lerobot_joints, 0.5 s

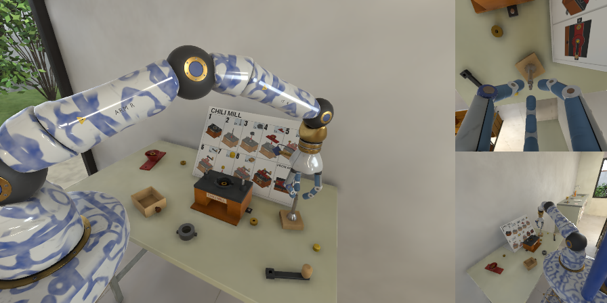R joints 29 62 -19 54 18 66 -10, 557 -376 130, 1 -1 -100, 81 -58 1, 27, tips 0 -22 146, 19 11 147, -18 10 147. Torso joints 586. Base. Camera 7 -428 530, 77 43 -47, 50 -86 3
{"j1.pos": 28.7, "j2.pos": 61.6, "j3.pos": -19.0, "j4.pos": 53.9, "j5.pos": 18.1, "j6.pos": 66.3, "j7.pos": -9.7, "grip.pos": 19, "thumb_x.pos": 0.0, "thumb_y.pos": -21.7, "thumb_z.pos": 146.2, "index_x.pos": 18.6, "index_y.pos": 10.8, "index_z.pos": 146.9, "middle_x.pos": -18.0, "middle_y.pos": 10.3, "middle_z.pos": 147.0, "t1.pos": 586.4, "forward.pos": 0.0, "left.pos": 0.0, "turn_left.pos": 0.0}

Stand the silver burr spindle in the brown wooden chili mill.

{"j1.pos": 29.2, "j2.pos": 66.8, "j3.pos": -17.9, "j4.pos": 53.7, "j5.pos": 18.7, "j6.pos": 61.4, "j7.pos": -9.9, "grip.pos": 9, "thumb_x.pos": 0.0, "thumb_y.pos": -15.9, "thumb_z.pos": 146.0, "index_x.pos": 12.2, "index_y.pos": 7.4, "index_z.pos": 145.3, "middle_x.pos": -11.5, "middle_y.pos": 7.0, "middle_z.pos": 145.5, "t1.pos": 586.4, "forward.pos": 0.0, "left.pos": -0.1, "turn_left.pos": 0.0}
